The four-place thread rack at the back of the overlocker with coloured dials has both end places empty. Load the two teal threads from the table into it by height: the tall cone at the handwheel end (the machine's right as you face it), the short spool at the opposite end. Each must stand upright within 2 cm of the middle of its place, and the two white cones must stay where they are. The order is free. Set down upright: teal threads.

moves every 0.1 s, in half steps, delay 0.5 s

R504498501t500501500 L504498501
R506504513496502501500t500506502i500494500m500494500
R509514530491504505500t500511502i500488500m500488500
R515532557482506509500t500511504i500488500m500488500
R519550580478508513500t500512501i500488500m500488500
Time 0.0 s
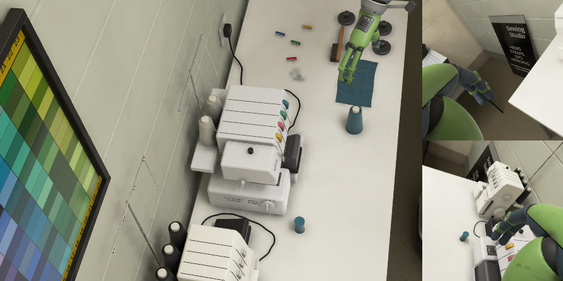C555 R553823526500600500435500424118t515472641i523610644m506610644e649740588 L591816402500600500565500576118t515527641i523390644m506390644e702746441

R524568599474510512500t500510500i500488500m500488500
R527584608472510510500t500506498i500495500m500495500
R531598606473510506500t500505499i500495500m500495500 L502498500
R530608600475510502500t500502504m500498500
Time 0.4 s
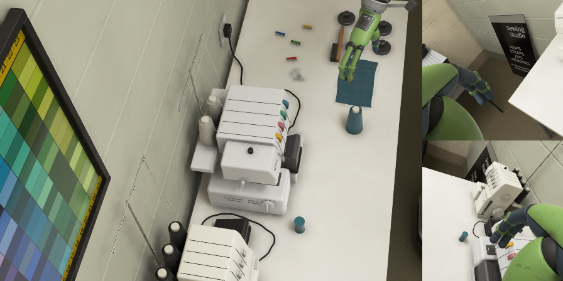C555 R554825529498600496433496426103t515482644i523599644m506600644e652742591 L591816402500600500565500576118t515527641i523390644m506390644e702746441

R530618590476508498500t500508500i500492500m500495500
R525624581479506494500t500496499i500499500m500498500
R521630570477504494500t500498496
R514636561475504492500t500498497
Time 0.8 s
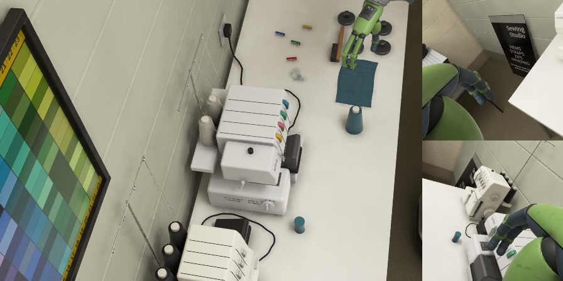C555 R557837545492598481430481431085t515490645i523590644m506591644e658751607 L591816402500600500565500576118t515527641i523390644m506390644e702746440

R508642550473502491500
R501646541471502491500t500503500
R498648526469500491500t500503501i500497500m500499500
R491648515469500491500t500510503i499492499m500496499
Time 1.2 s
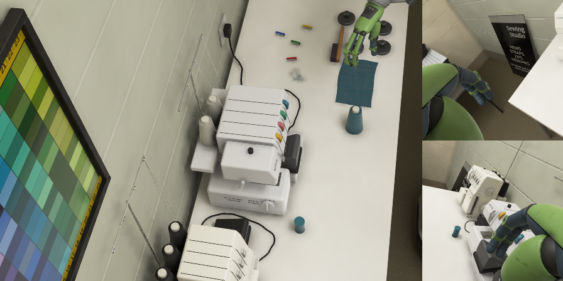C555 R561857558492595468427473437081t515490645i523586644m506587644e659767625 L591816402500600500565500576118t515527641i523390644m506390644e702746441

R490640496473500491500t500502500i500501500m500501500
R489624482479500492500
R490596474487500496500
R492566472
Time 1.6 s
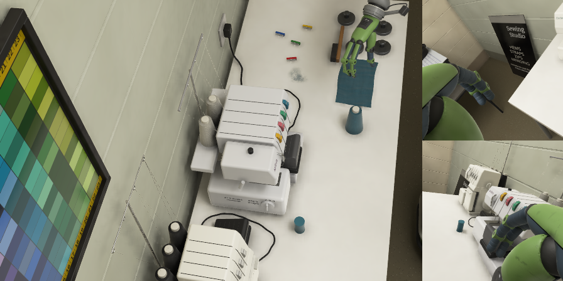C555 R561879564496588453426466443079t515493644i523587644m506587644e655792642 L591816402500600500565500576118t515527641i523390644m506390644e702746441

R495538481498500500500
R500516488
hold
hold
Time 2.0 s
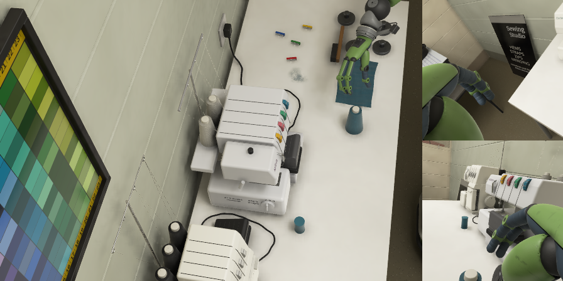C555 R559900562500581441424461448077t515496644i523587644m506587644e648818650 L591816402500600500565500576118t515527641i523390644m506390644e702746441

hold
hold
hold
R502496500
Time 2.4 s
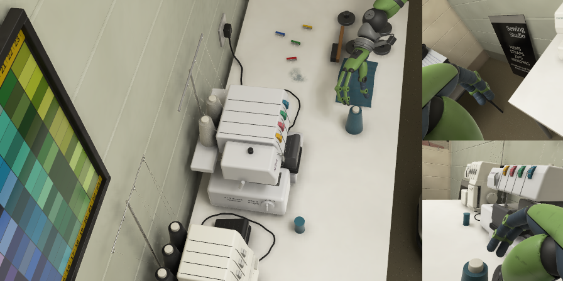C555 R559905559500580440424461448077t515496644i523588644m506588644e646823650 L591816402500600500565500576118t515527641i523390644m506390644e702746440

hold
R502496500
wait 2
R497506491
R493516481
R492534464
R493548456
R499552459
R505546468
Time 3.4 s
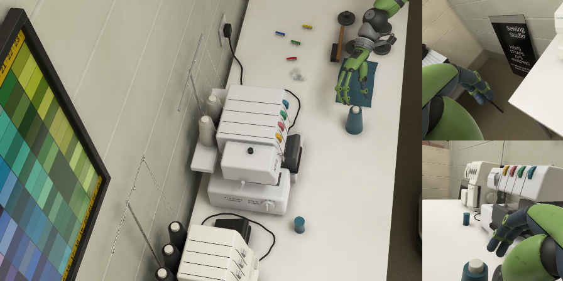C555 R559905559500580440424461448077t515496644i523588644m506588644e645823650 L591816402500600500565500576118t515527641i523390644m506390644e702746440

R510534479
R510524487
hold
hold
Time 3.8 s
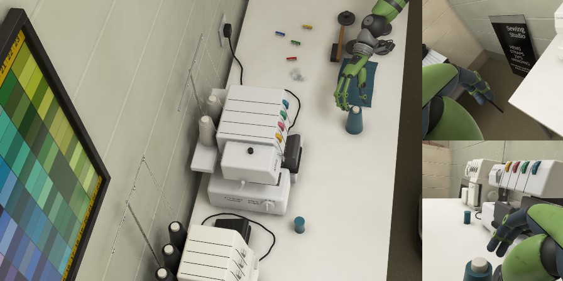C555 R557910554500580440424461448077t515496644i523588644m506588644e640830650 L591816402500600500565500576118t515527641i523390644m506390644e702746441

hold
hold
Rt500505501i500495500m500495500
hold
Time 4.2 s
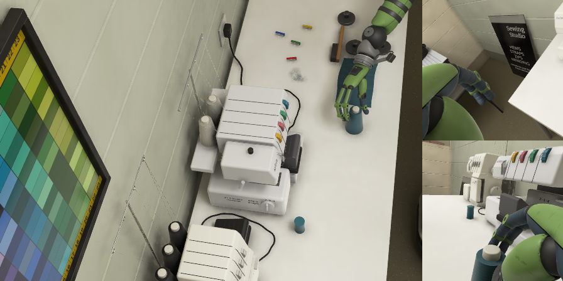C555 R558916551500580440424461448077t515496644i523588644m506588644e639835650 L591816402500600500565500576118t515527641i523390644m506390644e702746440

Rt500505501i500495500m500495500
Rt500505501i500495500m500495500
Rt500505501i500495500m500495500
Rt500505501i500495500m500495500
Rt500504500i500495500m500495500
Rt500504500i500495500m500495500
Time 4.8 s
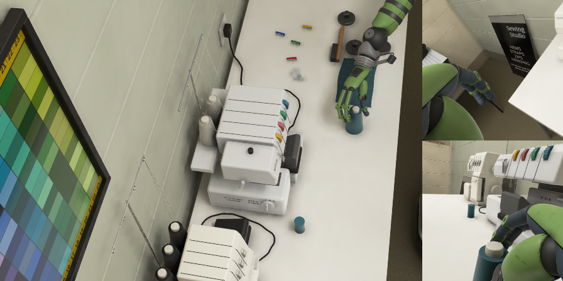C555 R558917551500580440424461448068t515500645i523583644m506583644e639835650 L591816402500600500565500576118t515527641i523390644m506390644e702746440

Rt500504500i500495500m500495500
Rt499505501i500495500m500495500
R502500500t499505500i500499500m500499500
Ri500498499m500499499
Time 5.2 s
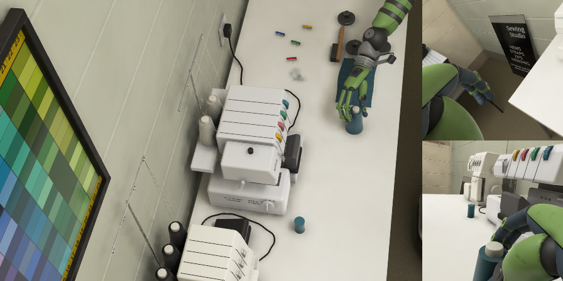C555 R558917551500580440424461448056t515506646i523577644m506577644e639835650 L591816402500600500565500576118t515527641i523390644m506390644e702746440

Rt501509501i499495498m500498498
Rt501512502i499490498m500494498
R498486500t501512502i499490498
R494468501t501513501i499489498m500493499
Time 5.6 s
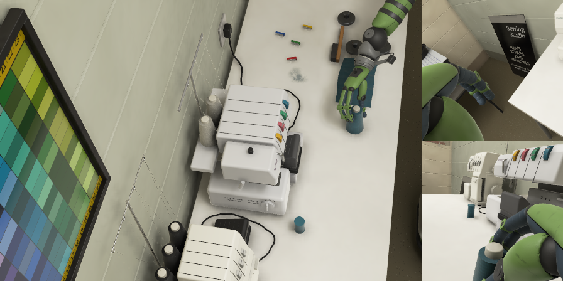C555 R558917551500580440424461448048t515510646i523573644m506573644e639835650 L591816402500600500565500576118t515527641i523390644m506390644e702746440

R477444504500502500500
R456426511500506500500
R426416516500508500500
R403418523500512500500e453438490
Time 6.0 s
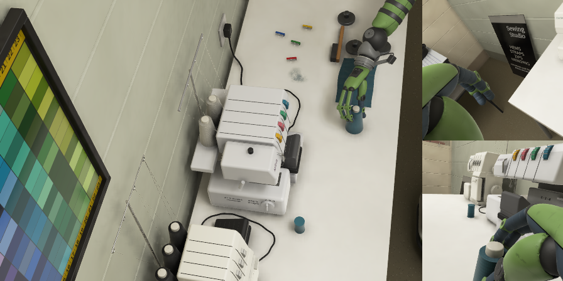C555 R558917551500580440424461448045t515513647i523572644m506573643e639835650 L591816402500600500565500576118t515527641i523390644m506390644e702746440

R384424526500514502500e439444486
R376430528500516502500e436456483
R370434529500516502500
R370434529500516502500
